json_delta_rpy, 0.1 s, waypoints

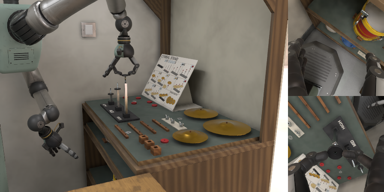R 475 -230 1036, 0 0 -100, -77 64 0, 27, tips 0 -25 129, 23 91 138, 0 20 130, -23 92 138. L 208 -81 650, 53 15 -83, 37 -93 6, 126, tips 0 76 145, 23 -74 147, 0 -74 147, -23 -74 147. Base. Camera -152 -1368 1254, 53 82 -24, 84 -54 -1

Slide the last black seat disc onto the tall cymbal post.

{"right": {"position": {"x": -0.9, "y": -0.8, "z": -11.0}, "rotation": {"roll": -0.4, "pitch": 0.1, "yaw": 0.3}, "grip": 0.10, "thumb": {"thumb_x": 0.0, "thumb_y": 3.4, "thumb_z": -1.4}, "index": {"index_x": 0.0, "index_y": -0.1, "index_z": 0.3}, "middle": {"middle_x": 0.0, "middle_y": -4.4, "middle_z": -1.8}, "ring": {"ring_x": 0.0, "ring_y": -0.1, "ring_z": 0.5}}, "left": {"position": {"x": 0.6, "y": 0.1, "z": 0.2}, "rotation": {"roll": 0.1, "pitch": 0.1, "yaw": 0.0}}, "base": {"forward": 0.0, "left": -0.1, "turn_left": 0.0}}
